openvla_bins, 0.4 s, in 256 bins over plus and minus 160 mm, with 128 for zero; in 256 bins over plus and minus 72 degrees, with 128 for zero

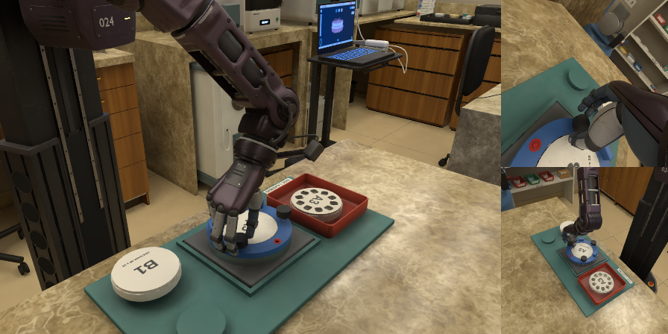R -15 108 590, 0 89 45, -60 36 -71, 33, tips 12 16 104, 20 62 106, 5 62 105, -8 34 53, -18 34 48. Base. Camera 427, 0 -89 -45

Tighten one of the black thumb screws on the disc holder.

128 129 129 128 59 93 105 128 128 128 128 128 128 128 128 128 128 128 129 128 128 129 128 128 128
